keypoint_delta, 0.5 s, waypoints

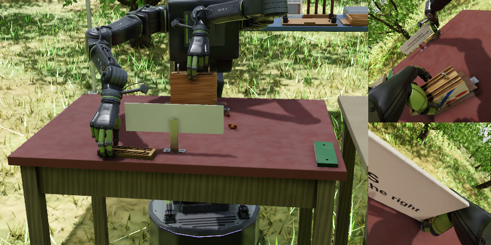R -232 601 1518, 1 100 -1, -23 0 -97, 50, tips 15 16 124, 24 81 125, 6 81 125, -10 40 63, -21 39 57. L 28 478 1950, -2 100 3, 16 -3 99, 69, tips 15 -4 125, 24 -89 125, 7 -89 125, -10 -42 59, -22 -40 54. Base. Camera 616, -1 32 95, 100 2 0

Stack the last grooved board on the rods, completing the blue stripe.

R500500500496499485503500515t501522495i499487499m500487498r500500495l500501496 L500484499499501496500500505t500499500i500500500m500499500r500500506l501500504 B500500500
